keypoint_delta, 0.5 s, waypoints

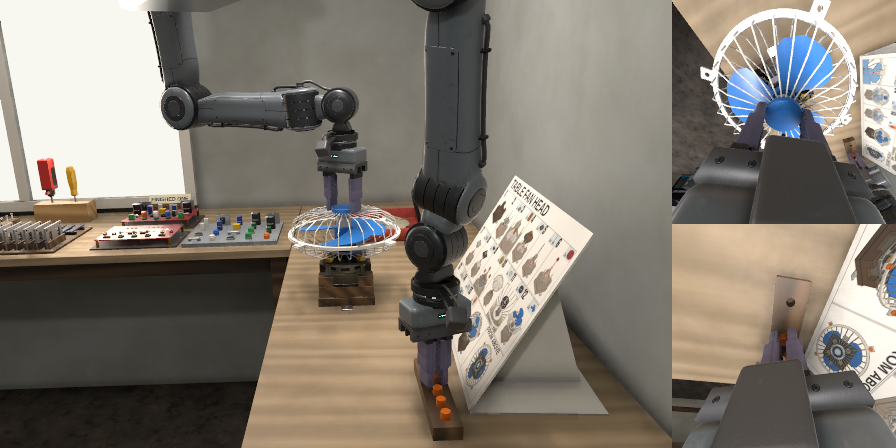R 131 440 741, -1 100 0, 95 1 33, 12. L 6 267 1141, 0 100 0, 81 0 -59, 50. Base. Camera 473, -1 26 97, 100 4 0

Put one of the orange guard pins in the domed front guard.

R501470508511499504488499497 L498477519480500516522501485 B500500500
